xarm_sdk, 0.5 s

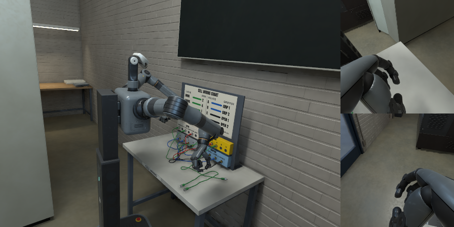R 288 -490 226, 18 -48 -86, -98 -3 -19, 8, tips 17 29 107, 25 64 109, 6 44 75, -13 40 67. L 452 329 224, 29 38 -88, 96 -5 29, 8, tips 17 -29 108, 25 -64 109, 6 -44 75, -13 -41 66. Base. Camera -341 -1273 807, 45 85 -27, 89 -45 6
right.set_servo_cartesian([287.7, -490.4, 226.5, -167.5, -28.4, -94.2])
right.set_gripper_position(73)
right.move_thumb(16.8, 28.9, 107.5)
right.move_index(25.5, 63.5, 108.9)
right.move_middle(5.6, 43.9, 74.5)
right.move_ring(-13.1, 40.3, 66.5)
left.set_servo_cartesian([451.7, 328.9, 223.7, 161.7, -22.4, 94.3])
left.set_gripper_position(75)
left.move_thumb(17.1, -28.6, 107.6)
left.move_index(25.5, -63.5, 108.8)
left.move_middle(5.6, -43.7, 75.0)
left.move_ring(-13.1, -40.6, 66.3)
base.move(0.0, 0.0, 0.0)

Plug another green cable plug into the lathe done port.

right.set_servo_cartesian([287.9, -489.8, 227.0, -167.5, -28.4, -94.2])
right.set_gripper_position(70)
right.move_thumb(16.5, 28.9, 107.5)
right.move_index(25.4, 64.2, 109.0)
right.move_middle(5.6, 43.8, 73.8)
right.move_ring(-13.3, 40.4, 65.9)
left.set_servo_cartesian([442.4, 285.6, 224.9, 162.5, -22.0, 101.7])
left.set_gripper_position(118)
left.move_thumb(17.1, -26.1, 107.6)
left.move_index(25.5, -67.5, 108.8)
left.move_middle(5.6, -43.8, 75.1)
left.move_ring(-13.3, -40.6, 66.4)
